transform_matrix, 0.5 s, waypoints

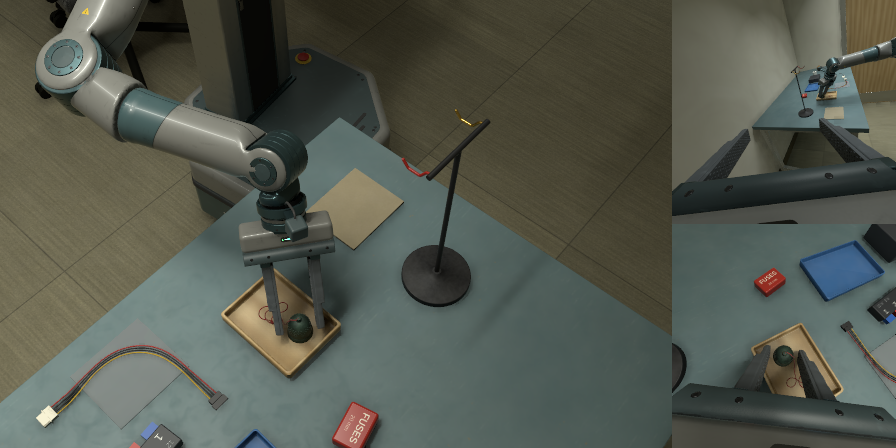R 596 -696 33, 35 -35 -87, -71 -71 0, 50. L 641 46 320, 33 -90 -29, -94 -30 -16, 128. Camera 953 -1085 1054, -33 46 -83, 82 57 -2
right matrix: 0.617 -0.706 0.349 0.596 -0.613 -0.708 -0.350 -0.696 0.494 0.002 -0.869 0.033; gripper: 0.050
left matrix: -0.063 -0.941 0.333 0.641 -0.324 -0.296 -0.899 0.046 0.944 -0.164 -0.286 0.320; gripper: 0.128

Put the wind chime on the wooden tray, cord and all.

right matrix: 0.617 -0.706 0.348 0.596 -0.613 -0.709 -0.349 -0.695 0.493 0.002 -0.870 0.045; gripper: 0.053
left matrix: -0.063 -0.941 0.333 0.641 -0.323 -0.296 -0.899 0.046 0.944 -0.164 -0.285 0.320
